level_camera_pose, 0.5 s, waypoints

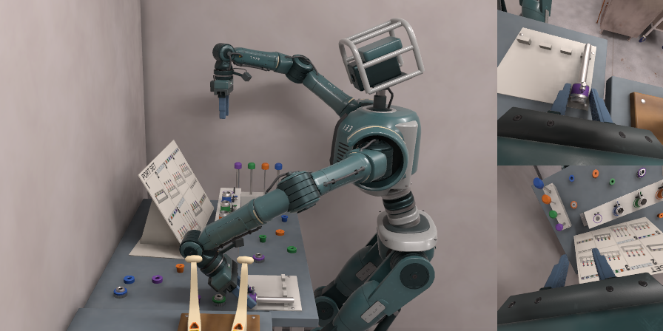R -78 384 1851, 1 100 0, -15 0 -99, 45. L 19 743 1241, 70 71 1, 0 1 -100, 36. Base. Camera 1525, 1 29 96, 100 -2 0
R481596713501600500485500401045 L505686560570571501500501400036 B500500500

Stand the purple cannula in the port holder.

L505685560570572500500500400018
